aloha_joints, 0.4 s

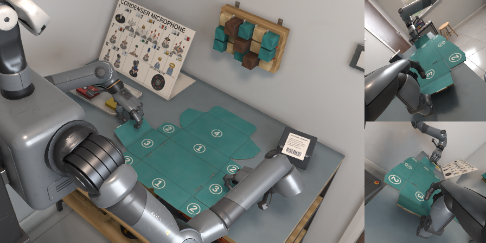R joints 14 35 8 85 81 -100 -81, 506 -347 48, 3 16 -99, 8 98 16, 25, tips 17 18 107, 27 75 109, 6 44 75, -13 40 67. L joints 10 38 -22 112 73 -70 -47, 481 126 45, 3 -15 -99, -19 97 -15, 25, tips 18 -18 107, 27 -75 109, 6 -44 75, -13 -40 67. Torso joints 682. Camera -246 -700 1059, 58 47 -67, 67 -74 7
[0.170, 0.670, -0.376, 1.960, 1.272, -1.227, -0.824, 0.26, 0.018, -0.018, 0.107, 0.027, -0.075, 0.109, 0.006, -0.044, 0.075, -0.013, -0.040, 0.067, 0.247, 0.619, 0.146, 1.480, 1.406, -1.745, -1.416, 0.26, 0.017, 0.018, 0.107, 0.027, 0.075, 0.109, 0.006, 0.044, 0.075, -0.013, 0.040, 0.067, 0.682]

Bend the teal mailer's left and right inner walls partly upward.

[0.339, 0.638, -0.556, 1.982, 1.062, -1.352, -0.558, 0.21, 0.018, -0.022, 0.106, 0.026, -0.075, 0.109, 0.006, -0.044, 0.074, -0.013, -0.040, 0.067, 0.232, 0.626, 0.015, 1.690, 1.243, -1.726, -1.215, 0.23, 0.019, 0.021, 0.106, 0.026, 0.075, 0.109, 0.006, 0.044, 0.075, -0.013, 0.040, 0.067, 0.681]
